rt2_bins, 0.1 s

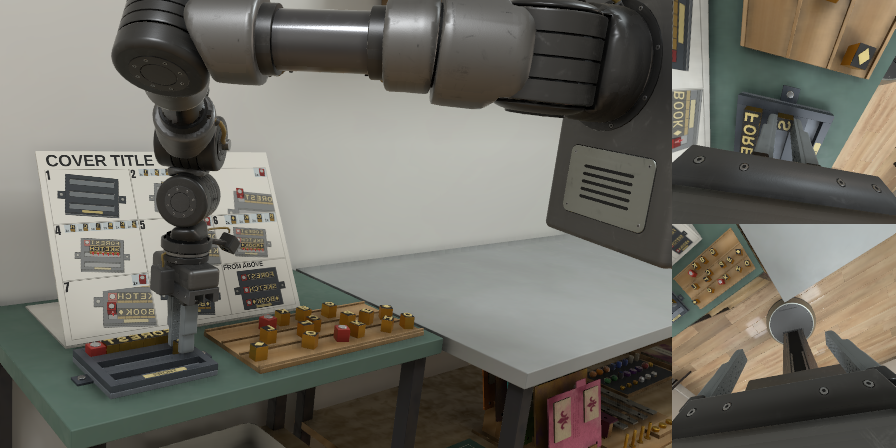R 317 8 451, 0 0 -100, 0 -100 0, 110. L 446 520 32, 0 0 -100, -95 -31 0, 20. Camera -509 710 430, 90 -39 -21, -37 -92 10

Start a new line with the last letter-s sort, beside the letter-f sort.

0 128 128 128 128 128 128 0 128 128 128 128 128 126 186
